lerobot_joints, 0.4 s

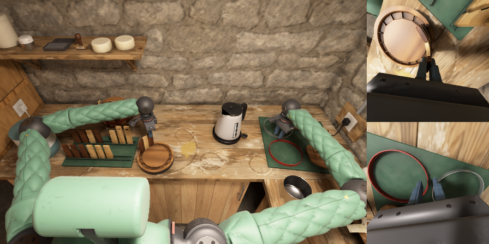R joints 120 82 -124 88 -86 86 -103, 681 -775 982, 0 0 -100, 95 31 0, 26. L joints 92 28 -86 110 93 -94 13, 677 -32 1035, 0 0 -100, 94 34 0, 8. Torso joints 643. Base. Camera -91 -176 1873, 71 -4 -70, -5 -100 0
{"right_j1.pos": 120.1, "right_j2.pos": 82.1, "right_j3.pos": -123.5, "right_j4.pos": 88.2, "right_j5.pos": -86.4, "right_j6.pos": 86.0, "right_j7.pos": -103.4, "right_grip.pos": 24, "left_j1.pos": 91.7, "left_j2.pos": 27.8, "left_j3.pos": -85.7, "left_j4.pos": 110.3, "left_j5.pos": 92.6, "left_j6.pos": -94.1, "left_j7.pos": 12.5, "left_grip.pos": 8, "t1.pos": 643.3, "forward.pos": 0.0, "left.pos": 0.0, "turn_left.pos": 0.0}

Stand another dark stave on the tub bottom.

{"right_j1.pos": 120.1, "right_j2.pos": 82.1, "right_j3.pos": -123.5, "right_j4.pos": 88.2, "right_j5.pos": -86.4, "right_j6.pos": 86.0, "right_j7.pos": -103.4, "right_grip.pos": 24, "left_j1.pos": 91.2, "left_j2.pos": 27.8, "left_j3.pos": -86.0, "left_j4.pos": 110.6, "left_j5.pos": 91.9, "left_j6.pos": -93.7, "left_j7.pos": 12.8, "left_grip.pos": 0, "t1.pos": 643.3, "forward.pos": 0.1, "left.pos": 0.0, "turn_left.pos": 0.0}
